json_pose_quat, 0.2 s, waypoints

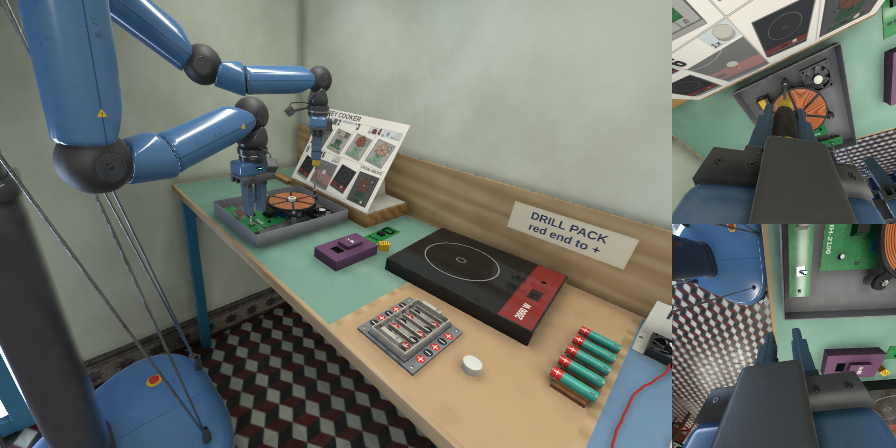R 348 -138 972, 0 0 -100, 99 15 0, 24. L 646 3 1044, 0 0 -100, -57 -82 0, 30. Base. Camera -3 -820 1295, 61 66 -43, 76 -65 7
{"right": {"position": [0.348, -0.138, 0.972], "rotation": [0.001, -0.654, -0.757, -0.001], "gripper": 0.024}, "left": {"position": [0.646, 0.003, 1.044], "rotation": [0.001, 0.954, -0.300, 0.000], "gripper": 0.030}, "base": [0.000, 0.000, 0.000]}

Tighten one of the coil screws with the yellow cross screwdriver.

{"right": {"position": [0.350, -0.138, 0.971], "rotation": [0.002, -0.654, -0.757, -0.001]}, "left": {"position": [0.645, 0.003, 1.038], "rotation": [0.001, 0.857, -0.514, 0.000], "gripper": 0.000}}
